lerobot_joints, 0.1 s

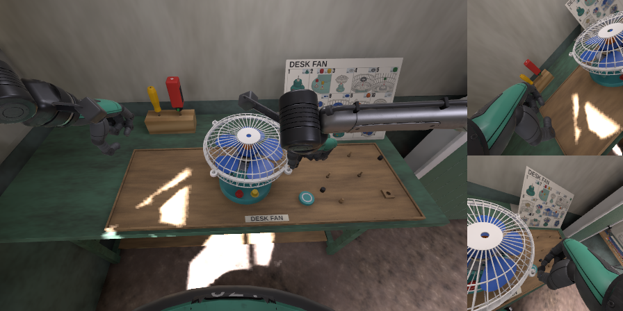R joints 91 45 -98 131 54 -107 126, 381 -145 1059, 1 0 -100, 74 -67 1, 3, tips 15 34 124, 16 60 125, 6 44 66, -9 41 59, -22 41 53. L joints 71 86 -71 133 65 -60 40, 409 252 1090, 0 0 -100, -97 22 0, 14, tips 18 -26 107, 17 -68 108, 6 -43 74, -10 -40 66, -21 -39 59. Torso joints 373. Base. Head 0 49. Camera 87 -1 1427, 64 0 -77, 0 -100 0
{"right_j1.pos": 90.8, "right_j2.pos": 45.2, "right_j3.pos": -98.3, "right_j4.pos": 131.4, "right_j5.pos": 54.2, "right_j6.pos": -107.0, "right_j7.pos": 126.0, "right_grip.pos": 3, "right_thumb_x.pos": 15.2, "right_thumb_y.pos": 34.2, "right_thumb_z.pos": 124.2, "right_index_x.pos": 15.7, "right_index_y.pos": 59.7, "right_index_z.pos": 125.5, "right_middle_x.pos": 6.4, "right_middle_y.pos": 44.1, "right_middle_z.pos": 66.5, "right_ring_x.pos": -9.5, "right_ring_y.pos": 41.0, "right_ring_z.pos": 59.2, "right_little_x.pos": -21.6, "right_little_y.pos": 40.9, "right_little_z.pos": 53.2, "left_j1.pos": 70.7, "left_j2.pos": 85.7, "left_j3.pos": -71.4, "left_j4.pos": 133.0, "left_j5.pos": 64.6, "left_j6.pos": -59.9, "left_j7.pos": 40.4, "left_grip.pos": 15, "left_thumb_x.pos": 17.7, "left_thumb_y.pos": -26.4, "left_thumb_z.pos": 106.8, "left_index_x.pos": 17.4, "left_index_y.pos": -67.9, "left_index_z.pos": 107.8, "left_middle_x.pos": 6.3, "left_middle_y.pos": -43.5, "left_middle_z.pos": 74.2, "left_ring_x.pos": -9.5, "left_ring_y.pos": -40.3, "left_ring_z.pos": 65.8, "left_little_x.pos": -21.1, "left_little_y.pos": -38.7, "left_little_z.pos": 59.1, "t1.pos": 373.1, "forward.pos": 0.0, "left.pos": 0.0, "turn_left.pos": 0.0, "pan.pos": 0.0, "tilt.pos": 48.7}

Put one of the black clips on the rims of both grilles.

{"right_j1.pos": 90.7, "right_j2.pos": 44.8, "right_j3.pos": -98.3, "right_j4.pos": 131.1, "right_j5.pos": 54.2, "right_j6.pos": -107.0, "right_j7.pos": 126.1, "right_grip.pos": 0, "right_thumb_x.pos": 15.1, "right_thumb_y.pos": 40.7, "right_thumb_z.pos": 122.7, "right_index_x.pos": 16.6, "right_index_y.pos": 53.5, "right_index_z.pos": 123.9, "right_middle_x.pos": 6.3, "right_middle_y.pos": 44.0, "right_middle_z.pos": 66.2, "right_ring_x.pos": -9.5, "right_ring_y.pos": 40.6, "right_ring_z.pos": 59.8, "right_little_x.pos": -21.3, "right_little_y.pos": 40.6, "right_little_z.pos": 53.8, "left_j1.pos": 70.7, "left_j2.pos": 85.7, "left_j3.pos": -71.4, "left_j4.pos": 133.0, "left_j5.pos": 64.6, "left_j6.pos": -60.0, "left_j7.pos": 40.4, "left_grip.pos": 15, "left_thumb_x.pos": 17.6, "left_thumb_y.pos": -26.5, "left_thumb_z.pos": 106.8, "left_index_x.pos": 17.1, "left_index_y.pos": -68.3, "left_index_z.pos": 107.6, "left_middle_x.pos": 6.3, "left_middle_y.pos": -43.5, "left_middle_z.pos": 74.3, "left_ring_x.pos": -9.6, "left_ring_y.pos": -40.3, "left_ring_z.pos": 65.8, "left_little_x.pos": -20.5, "left_little_y.pos": -38.8, "left_little_z.pos": 58.3, "t1.pos": 373.1, "forward.pos": 0.0, "left.pos": -0.1, "turn_left.pos": 0.0, "pan.pos": 0.0, "tilt.pos": 48.6}
